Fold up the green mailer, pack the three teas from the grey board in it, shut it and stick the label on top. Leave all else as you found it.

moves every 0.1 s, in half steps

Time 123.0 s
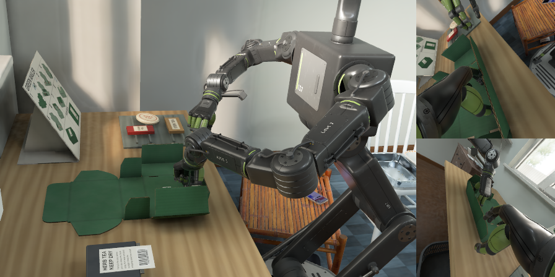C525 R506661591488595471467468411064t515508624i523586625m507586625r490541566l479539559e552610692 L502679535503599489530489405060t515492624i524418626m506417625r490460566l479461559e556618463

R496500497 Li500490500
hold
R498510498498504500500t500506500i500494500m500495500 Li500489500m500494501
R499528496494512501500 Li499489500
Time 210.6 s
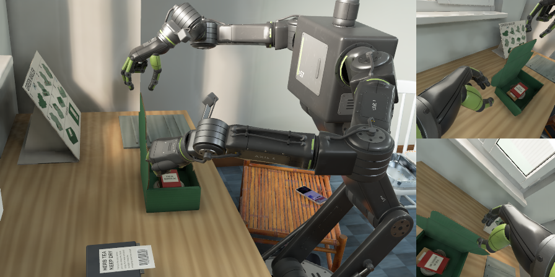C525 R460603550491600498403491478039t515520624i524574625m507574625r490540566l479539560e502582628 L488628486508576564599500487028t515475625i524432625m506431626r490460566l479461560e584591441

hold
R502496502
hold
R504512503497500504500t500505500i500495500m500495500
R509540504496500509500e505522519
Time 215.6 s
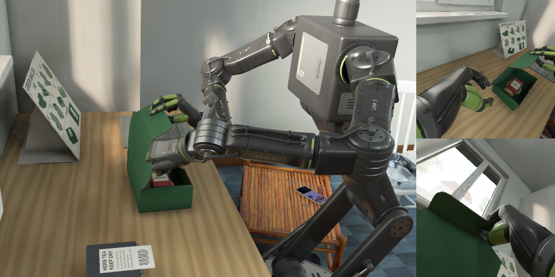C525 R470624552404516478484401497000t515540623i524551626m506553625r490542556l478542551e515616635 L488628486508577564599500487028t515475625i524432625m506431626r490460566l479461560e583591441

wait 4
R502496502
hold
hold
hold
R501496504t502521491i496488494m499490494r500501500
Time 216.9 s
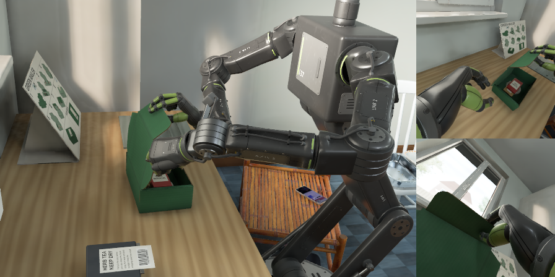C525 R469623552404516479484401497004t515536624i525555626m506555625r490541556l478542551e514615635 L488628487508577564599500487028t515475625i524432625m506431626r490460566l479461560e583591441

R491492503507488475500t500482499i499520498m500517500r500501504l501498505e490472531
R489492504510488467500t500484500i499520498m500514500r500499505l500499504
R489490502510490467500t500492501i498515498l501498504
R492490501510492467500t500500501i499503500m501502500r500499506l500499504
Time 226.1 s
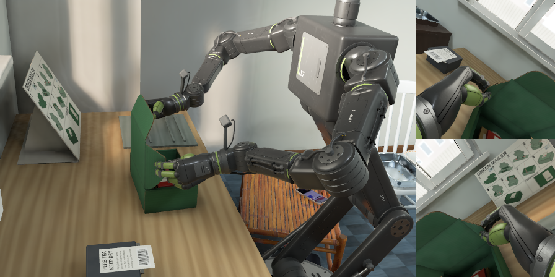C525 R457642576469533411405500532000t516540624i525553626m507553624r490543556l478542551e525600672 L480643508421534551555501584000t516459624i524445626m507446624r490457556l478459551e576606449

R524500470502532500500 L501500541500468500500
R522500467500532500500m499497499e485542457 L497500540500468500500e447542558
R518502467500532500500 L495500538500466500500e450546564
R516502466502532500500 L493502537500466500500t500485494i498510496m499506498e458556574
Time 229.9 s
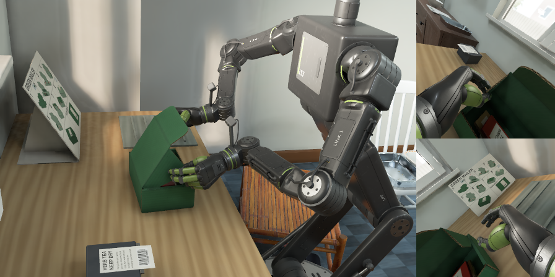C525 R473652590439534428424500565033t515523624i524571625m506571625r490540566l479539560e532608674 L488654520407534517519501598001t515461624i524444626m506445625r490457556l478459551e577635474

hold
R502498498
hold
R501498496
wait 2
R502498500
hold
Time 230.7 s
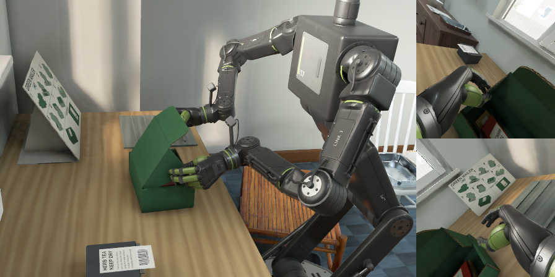C525 R473652589439534429424500565033t515523624i524571625m506571625r490540566l479539560e532608674 L488654520407534517519501598001t515461624i524444626m506445625r490457556l478459551e577635474

Re509510504
Re521520506
Re527526507
Re529526507
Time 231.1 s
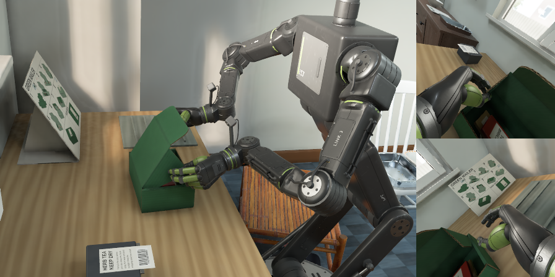C525 R473652589439534429424500565033t515523624i524571625m506571625r490540566l479539560e535611675 L488654520407534517519501598001t516461624i524444626m506445625r490457556l478459551e577635474

Re530528505
Re530526503
R495498503500492500500t500488500i500512500m500512500
R483496513500476500500t500476500i500524500m500524500
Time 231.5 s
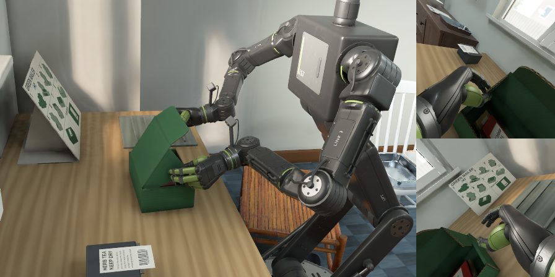C525 R473652589441534427422500563037t515521624i524573625m506573625r490540566l479539560e541615676 L488654520407534517519501598001t516461624i524444625m506445625r490457556l478459551e577635474

R474490520500466500500t500477500i500522500m500522500
R474486522502462500500 Lt501486495m499508495
R472482517502462500500
R471480513502462498500
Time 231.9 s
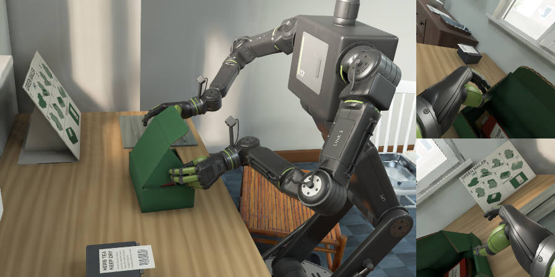C525 R468651593459535416410499544081t515499625i524595626m506595626r490540566l479539560e542605683 L488654520407534517519501598001t516461624i524444625m506445625r490457556l478459551e577635474

R472476509502462498500
R475470506500464500500
R473468501500466500500
R474470495502468500500
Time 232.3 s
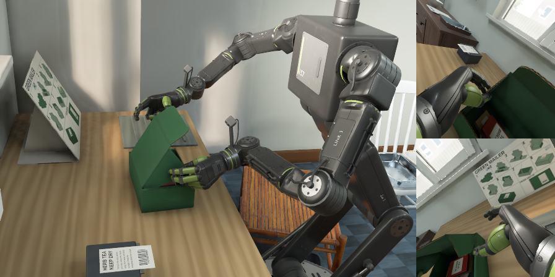C525 R462644594487536408401500514082t515498624i524595625m506595625r490540566l479539560e543603685 L488654520407534517519501598001t516461624i524444625m506446624r490457556l478459551e577635474

R474470495504470501500
R474466495506470499500
R472450487508470501500
R471436481516470503500
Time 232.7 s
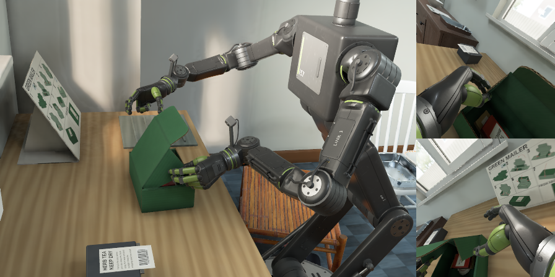C525 R458639593505539408400500494082t515498624i524595625m506595625r490540566l479539560e541612679 L488654520407534517519501598001t516461624i524444625m506446624r490457556l478459551e577635474

R472430477521472506500
R472428473527474507500
R479432472529478507500
R483436471531482510500
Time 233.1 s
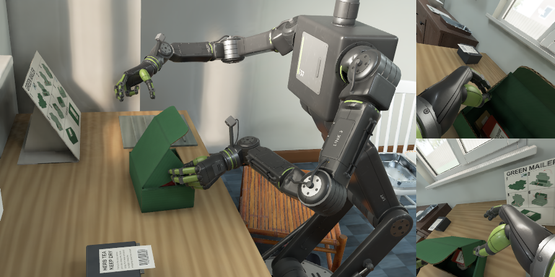C525 R451623588523557421404499472082t515498624i524595625m506595625r490540566l479539560e528604673 L488654520407534517519501598001t516461624i524444625m506446624r490457556l478459551e577635474

R493450470533486510500 Lt500486495m500507497
R504464468532492512500
R513474464532496514500
R522482457534498514500
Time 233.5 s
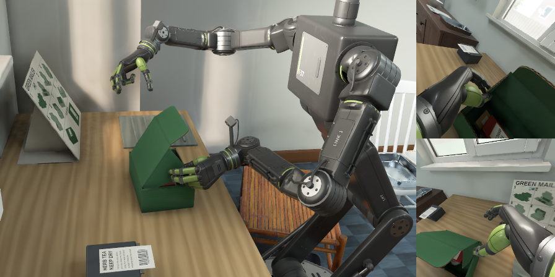C525 R451616582522575438406499465082t515498624i524595625m506595625r490540566l479539560e520596668 L489654520407534517519501598001t516461624i524444625m506446625r490457556l478459551e578635474

R527484450534500514500
R533486443534500516500
R536490437534500516500
R538490436536500517500e463472447
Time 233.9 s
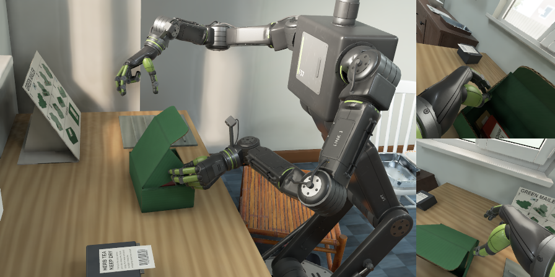C525 R456615572514589457406498465082t515498624i524595625m506595625r490540566l479539560e514591661 L489654520408534517519501598001t516461624i524445625m506446625r490457556l478459551e578635474

R536492435534502516500e462472438
R536494435530502515500e465476433
R536500435528502513500
R534510437527502511500
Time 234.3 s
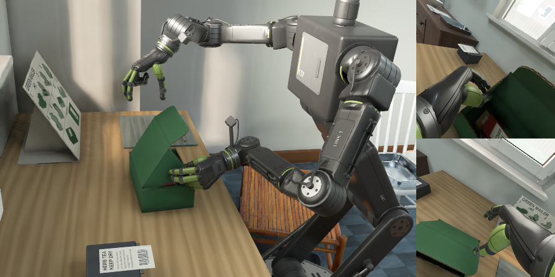C525 R464614557502598482406496466082t515498624i524595625m506595625r490540566l479539560e507585647 L489654520408534517519501598001t516461624i524445625m506446625r490457556l478459551e577635474

R534520437523504508500 Lt498486495
R536528437521506508500
R529522450517504505500
R514510476509502504500
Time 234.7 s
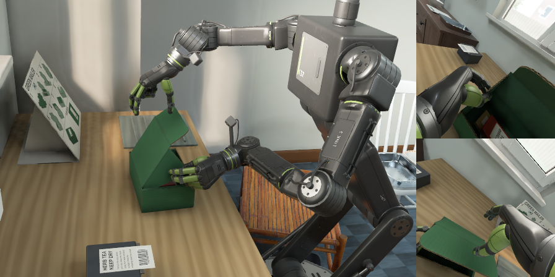C525 R470619545497600498405496468082t515498624i524595625m506595625r490540566l479539560e503585630 L489654520408534517519501598001t516461624i524445625m506446625r490457556l478459551e577635474

hold
hold
R502498502
hold
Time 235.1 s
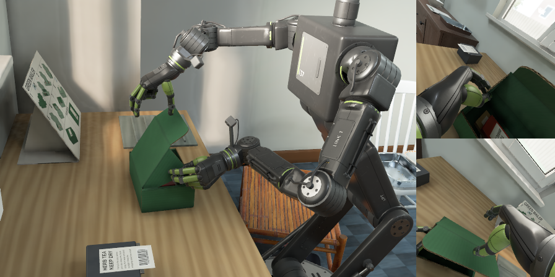C525 R470620545496600499405496469082t515498624i524595625m506595625r490540566l479539560e503585629 L489654520408534517519501598001t516461624i524445625m506446625r490457556l478459551e577635474

R504502501t500506500i500494500m500494500
R516514503t500512500i500488500m500488500
R526528505i500489500m500488500
R527530507500502500500t500511500i500489500m500488500
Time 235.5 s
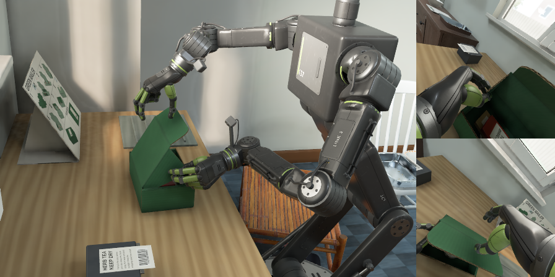C525 R472622545496600499405496468066t515506625i524587626m506587626r490540566l479539560e503587630 L489654520408534517519501598001t516461624i524445625m506446625r490457556l478459551e577635474

R527526509t500510500i500489500m500489500
R523522508t500509500i500495500m500495500
R517524505t500502500i500496500m500496500e503508509 L500500502
R513526504t500502500i500498500
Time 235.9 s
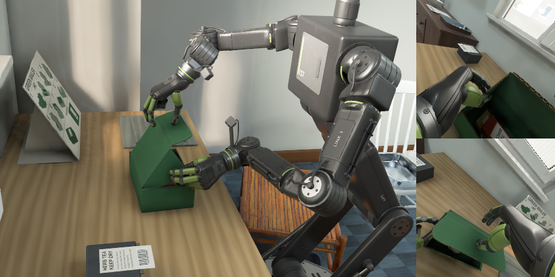C525 R477628546496600498405496469043t515518624i524576626m506576626r490540566l479539560e504589631 L489655521408534518519501598001t515461624i524445625m506446625r490457556l478459551e578635474

R511528504t500504499i500495499m500495499r500500499l500500499
R509530504t501513498i499491499m500492498r500500497l501500497
R508530503t500500501i500501500m500501500r500500501l501500500 Lt500490497i499509497m500504498
R502528502500500500500r500500501l500500501
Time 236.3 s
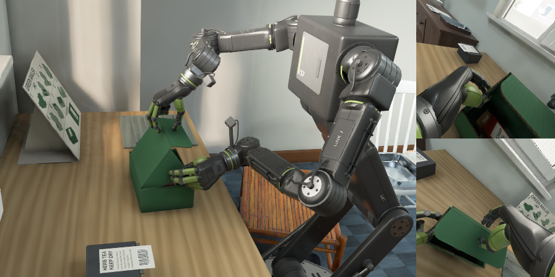C525 R479633547496600499405496469031t515524624i523569625m506570624r490540564l479539558e504592632 L488655520408534518519501598001t514462624i524445625m506446625r490457556l478459551e578635474

R500528502t501495501
R498528502t501494501i500501500 Lt501489497
R496524501 Lt502487496
R492520499500500502500 Lt502485495i497510496m499504498
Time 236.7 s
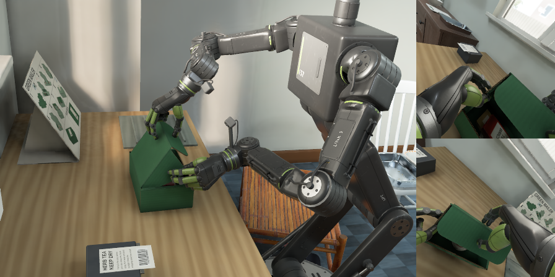C525 R478638546497600499405496469042t515518625i524574625m506575625r490540566l478539560e505594632 L488655520408534518519501598002t514462624i525445626m506446624r490457556l478459551e578635474

R488520498499500504500 Lt502483494i497511496m499505498
R492514499t501501500
Lt502486495i497510496m500504498
Rt501504499 Lt503485495i497511496m500505498
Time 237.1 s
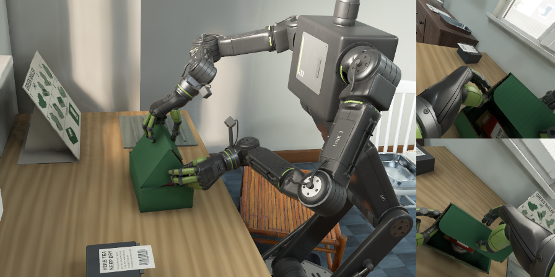C525 R477640546496600498405495469044t515515625i524574625m506575625r490540566l478539560e505596631 L488655520408534518519501598001t514462624i524445626m506446625r490457556l478459551e578635474

Lt503484494i497512495
Rt501505499
Rt501505500
Rt501506500 Lt502488496i498509496m500504498
Rt501506500i500498500m500497500 Lt501496499i499503499m500501499
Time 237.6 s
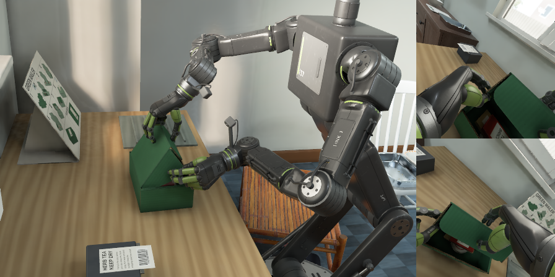C525 R477640546495600498405495469043t515517624i524574625m506575625r490540566l478539560e505596631 L488655520408534518519501598001t514462624i524445626m506446625r490457556l478459551e578635474

Rt501508499i500497499m500496499r500500498l501501498 L504496503t500501500i500499500m500499500
Rr500500497 L504494503t500503500i500497500m500497500
Ri500497500m500498499l501500497 L502494500t500505500i500496500m500495500
Rt501506499r500500497l500500498 Lt500515500i501484499m500484500r500502503l500501502
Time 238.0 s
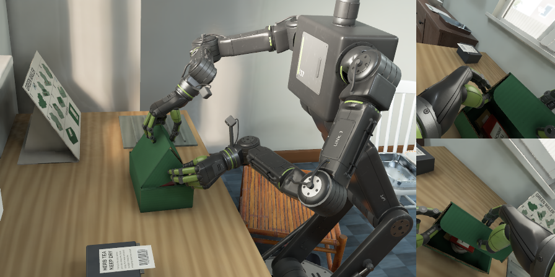C525 R477640546495600498405495469040t515518624i524573625m506573625r490540564l479540558e505596632 L488654521408534518520500598006t514464624i524442626m506444625r490457556l478459551e578635474

Rr500500497l500500498 L506496501t500513500i500486499m500486501r500503504l500502505
Rr500500497l500500498 L525500507i500491500r500502507l500501504
Rt500504500i499498500m500499500r500501498l500501498 L545504510i499499500
Rt500502500i500499500 L546504506r500501503l501500502
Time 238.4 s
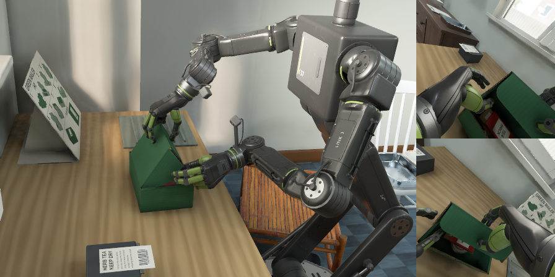C525 R476640546495600498405495469040t515518624i524573625m506573625r490540560l479540555e505596632 L493654522408535518520500598033t514477624i524428626m506429625r490460562l478460556e580636474

Rm500501500 L533500496t501500500r500500502
Rt501501500i500500499r500500501l500500501 L526494468r500500502l500500502e520484465
Rr500500502l500499502 L525490439r500500502l500500502e528470444
Rm500499500 L523488427r500500502e538462438
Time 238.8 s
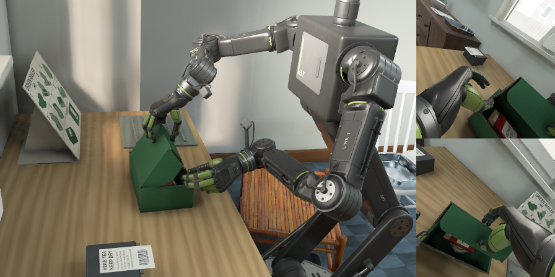C525 R476640546495600498405495469042t515517624i524574625m506574625r490541561l478540555e505596631 L500654515408535518520501598033t515477624i523429625m506429626r490460565l478460558e586633467

R502502502500500502500t500506500i500497500m500497500 L521486427498500500500e539460440
R513510508496502511500t500507499r499500499l501500499 L516484434492502499500l500500501e532458449
R524522512492504523500t501507499 L510484443484504497500
R530528515490504531500 L503482452476506498500l501501501
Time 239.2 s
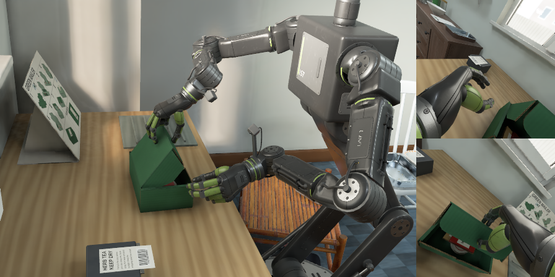C525 R478641546489599496405489470040t515519624i524573625m507573625r490541561l479540556e506598634 L503652502408536518521504598033t515477624i523429625m506429626r490460566l478460559e593625456

R530530514490502533500r500501499l500501499e514532515 L498482455468506496500
R526532513490500533500t501504500r500501498l500501499 L497484459464508496500
R522532512490500531500t500502500i499498500m500498499l500501499 L497486461465508494500
R523534510490500531500t500501500i499499500m500499499 L495486462465508494500
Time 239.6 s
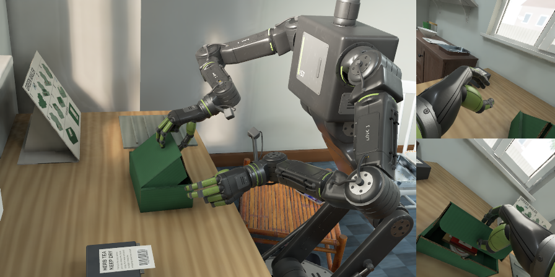C525 R483648548464592488412462473040t515519624i524573625m507573625r490542559l478541554e510606636 L502648491411544513528529592033t515477624i523429625m506429626r490460566l479461560e595617449

R521536510490500533500r500500501l501500501 L492488464464508496500
R519538509490502533500t500501500r500499502l501499502e521540498 L494490466464508496500
R515536507491502529500t500503500i500498500m499498500 L496492467464508496500
R509522506495500519500t500505500i500496500m499497500l500500499 L495492460464508496500
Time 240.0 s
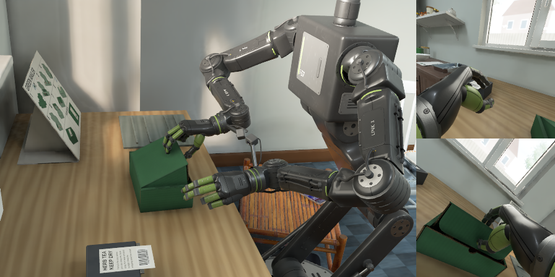C525 R487655549444581482423441477041t515518624i524574625m507574625r490541561l479540555e514614636 L501647482413549506534551579033t515477624i523429625m506429626r490460566l479461560e597611446

Rt500506499i500496499r500501498 L496496457467508494500
Rt501507499i500495499m500496499 L498498455467508494500
Rt500505499i500497499m500497499l500500499 L500500453466508496500
Rt500503500 L500504453466508496500
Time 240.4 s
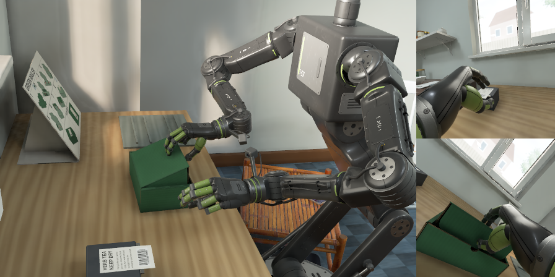C525 R487656549441579482425438477039t515519624i524573625m506573625r490542559l478540554e515615636 L500647472415553498541568561033t515477624i523429625m506429626r490460566l479461560e601605442

Rt500502500m500498500r500500501l501500501 L498508455466508496500e508476489
L498510455467508494500
Rt500503500r500500502 L498512453465508494500
Rl500500501 L500516455466508496500
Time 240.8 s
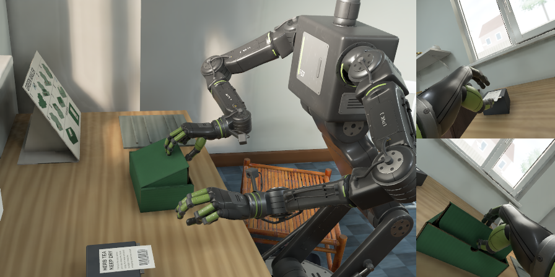C525 R487656549441579482425438477040t515518624i524573625m506573625r490542560l479540555e515615636 L499650461417555489547579539033t515477624i523429625m506429626r490460566l479461560e603601441

L500518455466508496500
Ri499498500m500499500r500499501 L500522453466508496500
L498520457468506496500
Rt500502500i500499500l500499501 L498512475480504496500
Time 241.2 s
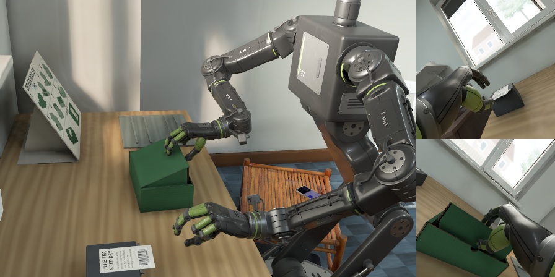C525 R487656549441579482425438477040t515518624i523573625m506573625r490541562l478540555e515615636 L499655450418553480551585516033t515477624i523429625m506429626r490460566l479461560e603600440

Rr500500501 L501502494
hold
Rr500500501l501500501
Rt499502500r500500501
Rr500500501l501500501
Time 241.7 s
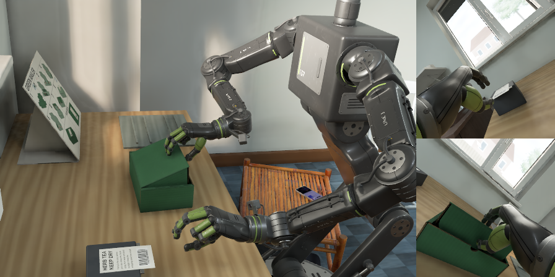C525 R487656550441579482425438477041t515517624i524573625m506573625r490541563l479539557e515615636 L499655449418553479552585513033t515477624i523429625m506429626r490460566l479461560e603600440

Rl500500501 L500496502
L499496504
hold
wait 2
R502502502504500487500t500501500i500499500m500499500
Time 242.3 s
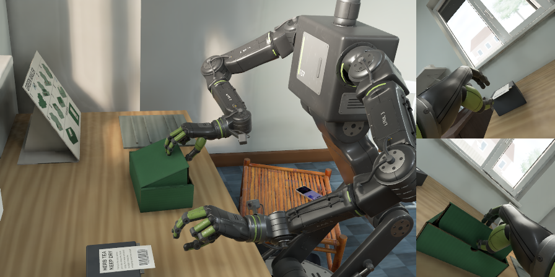C525 R487656549441579482425438477041t515517624i524573625m506573625r490541564l479539558e515615636 L499655449418553479552585513033t515477624i523429625m506429626r490460566l479461560e603600440

R505504505509500471500t500501500i500500501m500499500
R507502505510500465500t500499500i500502500m500502500
R509504506510500465500t500496500i500504500m500504500e488478500
R511506506510500465500t500490500i500512500m500511500r500500501
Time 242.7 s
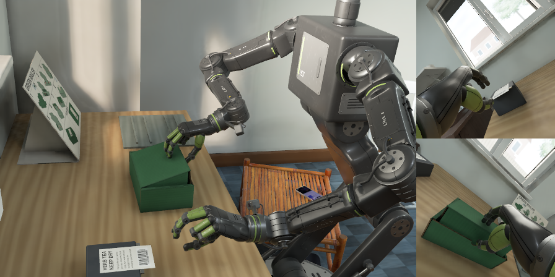C525 R489657550461591488413459473046t515515625i524576626m507577626r490541564l479539558e513612637 L499655449418553479552585513033t515477624i523429625m506429626r490460566l479461560e603600440

R511504504512500466500t500492500i499512499m500511499l500500501
R511504504513500464500m500510499r500500502
R508506503511500463500t500499500i500502500l500500501
R506512503508500469500i500498500 L500498502
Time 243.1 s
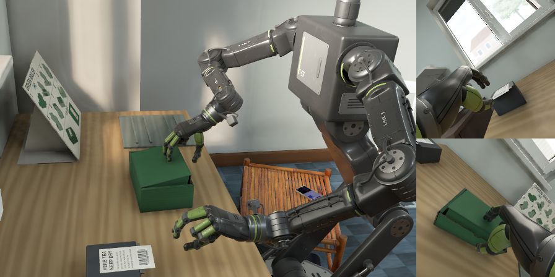C525 R492658551486599496405486471066t515508625i523588625m507590624r490541565l478539559e511608637 L499655450418553479552585513033t515477624i523429625m506429626r490460566l479461560e603600440

R504514503506500477500m499500501e493490495
R504518503505500485500i500497500m499498501l501500501
R504520503504500491500m500496501
R504516503m500495500
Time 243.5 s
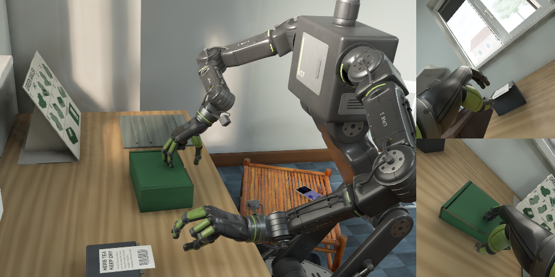C525 R493662551498600499404498471065t515508625i524585625m506591625r490541566l479539559e510608636 L499655450418553479552585513033t515477624i523429625m506429626r490460566l479461560e603601440

Rm500495500 L502496502
Rm500494500
Ri500501500m500494501
R503506505501500496500m501493501
hold
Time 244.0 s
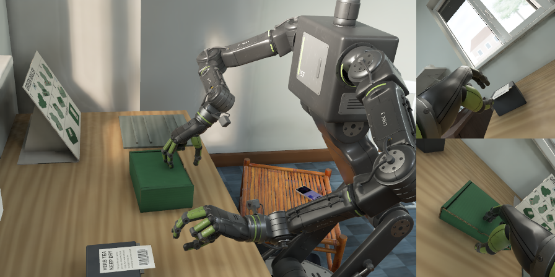C525 R492662551498600499404498471064t515508625i524585625m506588625r490541566l479539560e510608636 L499655450418553479552585513033t515477624i523429625m506429626r490460566l479461560e603600440

Rm501494501
R506508503m500494501 L498500502t500499500m500501500
L484516501t500494499i500502500m500503499r500500499l500500499
Rm500494500 L468534498t500499500i501500500m500501500r500500499l500499500
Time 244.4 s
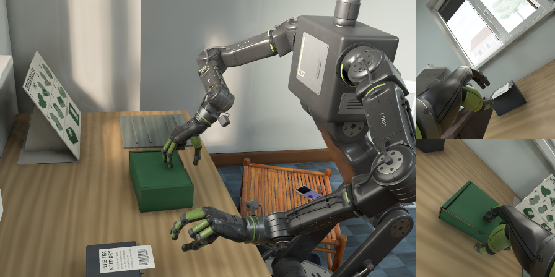C525 R492662551498600499404498471063t515508625i524586625m506587625r490541566l479539560e510608635 L498656449418553479552585513032t515476624i523429625m506430625r490460566l479461560e602602441

L462536497t500494499i500503499m500503499l500500499
Rm500493500 L464528496t500502500i500501500m500500501r500500501l500500501
L466516496e467516512
L470506495t500503501e470506509
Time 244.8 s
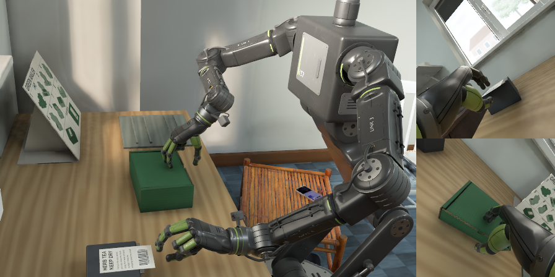C525 R492662551498600499404498471063t515508625i524586625m506586625r490541566l479539560e510608635 L489664448418553479552585513028t515474624i524431625m506431626r490460566l479461560e594608444

L472500495m500500499
L474500495m500500499
L474498495r500500499
Rm501494501 L479498494
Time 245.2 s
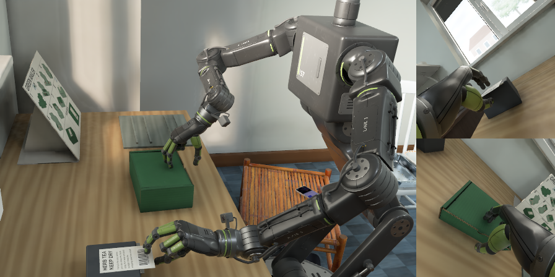C525 R492662551498600499404498471063t515508625i524586625m506586625r490541566l479539560e510608635 L483664446418553479552585513029t515475625i524431625m506431625r490460567l479461560e590609446

L488498498
hold
L502496502
Rm500495500
Lt500494500i500505500m500504500
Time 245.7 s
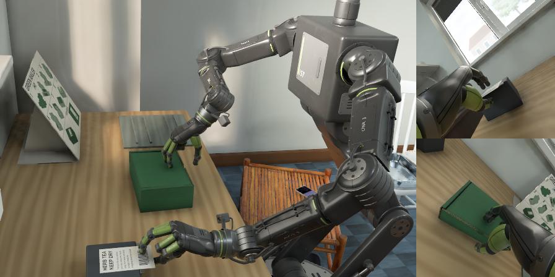C525 R492662551498600499404498471063t515508625i524586625m507585625r490541566l479539560e510608635 L481664446418553479552585513029t515475625i524431625m506431625r490460566l479461560e589610447

hold
Lt500494500i500505500m500504500
Rm500496500 Lt500495500i500505500m500504500
Lt500495500i500505500m500504500
